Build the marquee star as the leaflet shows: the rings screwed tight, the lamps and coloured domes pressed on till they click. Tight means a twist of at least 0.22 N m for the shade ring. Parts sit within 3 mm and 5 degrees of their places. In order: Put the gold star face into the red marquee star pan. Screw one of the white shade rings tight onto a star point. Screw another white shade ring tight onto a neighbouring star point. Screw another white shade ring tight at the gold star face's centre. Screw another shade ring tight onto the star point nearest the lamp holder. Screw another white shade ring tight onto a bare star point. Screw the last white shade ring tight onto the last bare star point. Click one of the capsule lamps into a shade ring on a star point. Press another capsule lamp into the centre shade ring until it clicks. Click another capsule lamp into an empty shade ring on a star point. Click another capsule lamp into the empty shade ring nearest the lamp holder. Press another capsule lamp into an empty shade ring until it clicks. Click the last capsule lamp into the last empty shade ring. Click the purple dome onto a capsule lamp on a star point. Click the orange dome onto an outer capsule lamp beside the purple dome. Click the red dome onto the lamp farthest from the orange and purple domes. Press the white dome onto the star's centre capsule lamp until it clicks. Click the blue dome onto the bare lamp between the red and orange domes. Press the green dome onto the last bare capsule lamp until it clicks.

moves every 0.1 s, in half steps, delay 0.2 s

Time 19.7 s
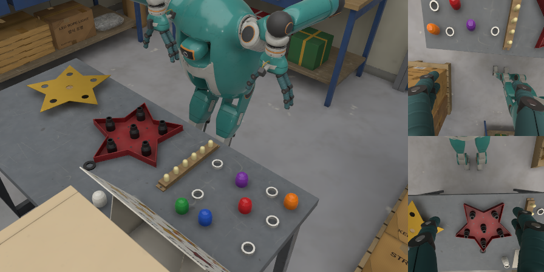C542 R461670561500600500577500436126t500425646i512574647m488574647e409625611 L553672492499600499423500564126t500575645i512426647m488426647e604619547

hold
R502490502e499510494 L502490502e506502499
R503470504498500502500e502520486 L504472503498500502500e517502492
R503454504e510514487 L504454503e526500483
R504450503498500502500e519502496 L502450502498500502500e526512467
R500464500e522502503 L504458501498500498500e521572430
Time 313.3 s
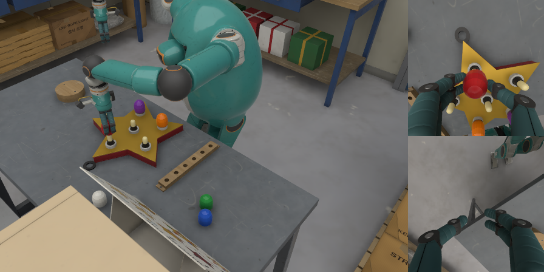C542 R390702651500600500527500404030t500476645i512523646m488523647e439628704 L418709498500600500459500591033t500525645i512475646m488476646e482640459

L500536500
L498532500
L500526500
L500520500
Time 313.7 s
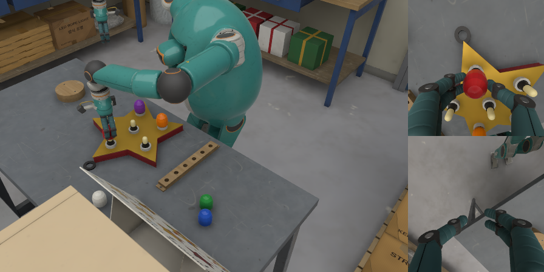C542 R390702651500600500527500404030t500476645i512523646m488523647e439628704 L418715497499600499459501591033t500525645i512475646m488476646e481642459

L500520500
L500522500
L500524500
L500524500
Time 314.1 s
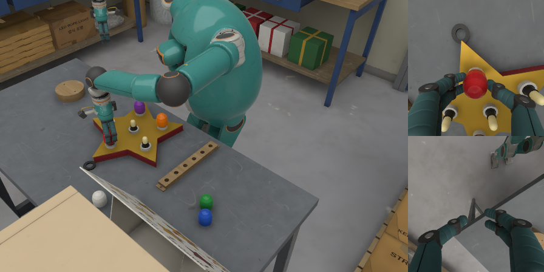C542 R390702651500600500527500404030t500476645i512523646m488523647e439628704 L418720497499600499459501591033t500525645i512475646m488476646e480645459

L500524498
Lt500471488i500524492
hold
hold
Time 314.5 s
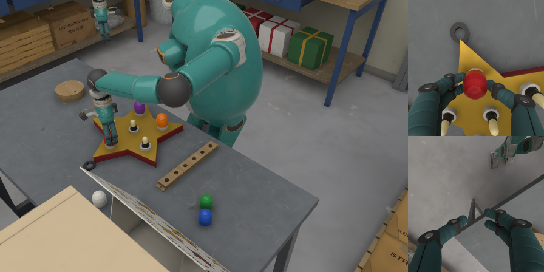C542 R390702651500600500527500404030t500476645i512523646m488523647e439629704 L418721497498600498459501591032t500525645i512475646m488476646e480646459

hold
L500510498502500498500t500478492i500518495m500518495
L500502498503500496500t500492498i500507499m500506499
L498502498t500501500i500499500m500499500
L500498500t500502500i500498500m500498500
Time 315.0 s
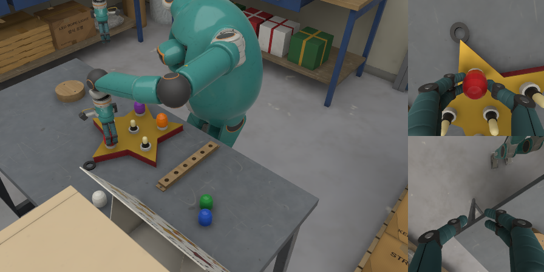C542 R390703651500600500527500404030t500476645i512523646m488523647e438629704 L418721497499600499459501591032t500525645i512475646m488475646e480646459

L500478500t500503500i500497500m500497500
L498452498t500499500i500500499m500500499e506470501
L499428496500502500500t500504500i500496500m500495500e510458501
L502424486500508500500t500508500i500492500m500492500
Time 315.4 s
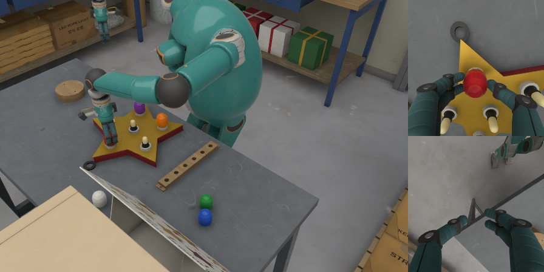C542 R390702651500600500527500404030t500476645i512523646m488523647e439628704 L418719497500600499459501591038t500528645i512472647m488473647e480645459

L501440448502522500500
L503464404502538498500t500506500
L506486380500548498500
L504496375500552500500
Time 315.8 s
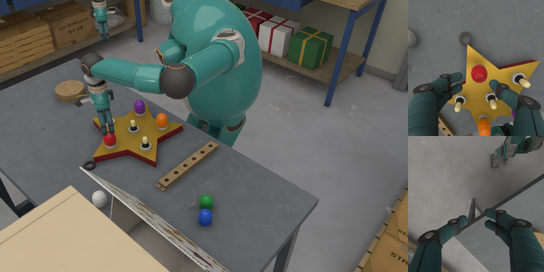C542 R390702651500600500527500404030t500476645i512523646m488523647e439628704 L418704492500600499467500594050t500534645i512466647m488467646e484638458

L504500375500552500500m500499500
L504500375500552500500
L504502375500552500500e511506495
L504508379500552500500e500508498
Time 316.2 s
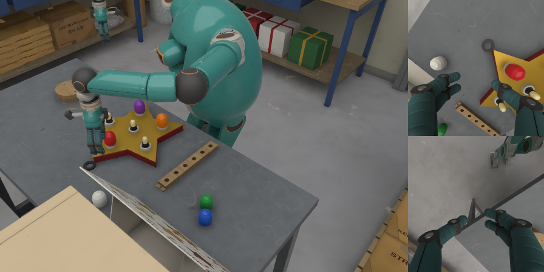C542 R390702651500600500527500404030t500476645i512523646m488523647e439628704 L419702466500600500502500600055t500536645i512464646m488465646e493639453

L503540402500542500500
L503578430500530500500
L501580462498518502500
L500562486
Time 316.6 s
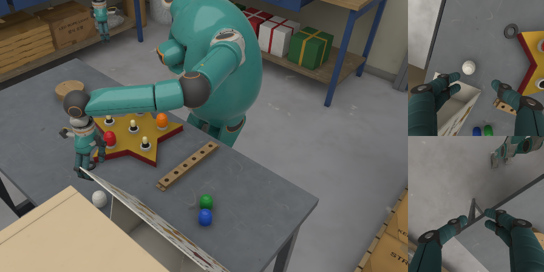C542 R390702651500600500527500404030t500476645i512523646m488523647e439629704 L420706441500600500537499593055t500536645i512464646m488464646e493643453

L500532498
L500512502
L500502502500500500500
hold
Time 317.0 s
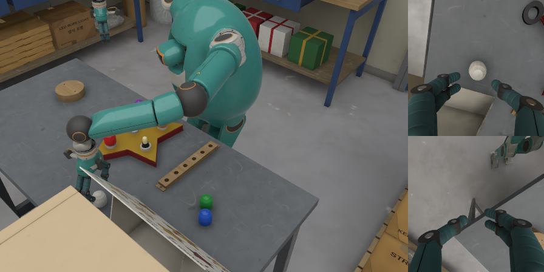C542 R390702651500600500527500404030t500476645i512523646m488523647e439628704 L420719436500600500544500590055t500536645i512464646m488464646e492649452

hold
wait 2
L497516506
L494534511
L495544509
